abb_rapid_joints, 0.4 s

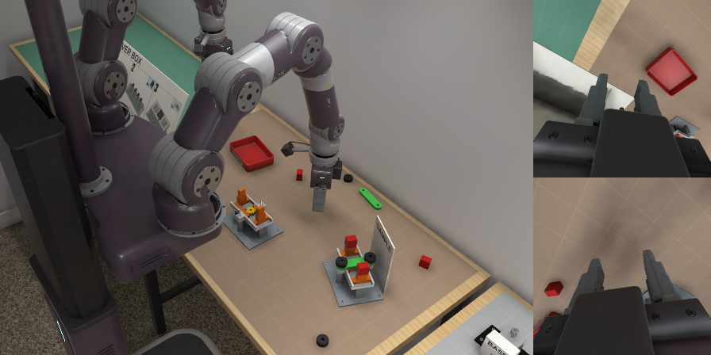R joints -8 41 28 92 0 20 53, 443 -134 67, 0 0 -100, -71 -71 0, 54. L joints 18 26 19 99 0 36 5, 434 315 198, 0 0 -100, 40 -92 0, 38. Torso joints 824. Base. Camera -287 -866 1001, 47 60 -65, 80 -60 1
T_ROB_R: MoveAbsJ [-8.0,41.0,27.6,91.9,-0.1,19.8,53.0], vmax, fine, tool0;
T_ROB_R: g_MoveTo 53.8;
T_ROB_L: MoveAbsJ [18.4,25.5,19.1,98.9,-0.4,36.3,5.4], vmax, fine, tool0;
T_ROB_L: g_MoveTo 37.8;
Set_torso [824.3];
Set_base [0.0,0.0,0.0];

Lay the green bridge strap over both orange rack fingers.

T_ROB_R: MoveAbsJ [-8.5,39.6,28.1,93.3,-0.4,18.9,53.8], vmax, fine, tool0;
T_ROB_L: MoveAbsJ [19.1,24.3,19.5,100.2,-0.1,35.5,4.4], vmax, fine, tool0;
Set_base [34.1,-17.4,0.0];
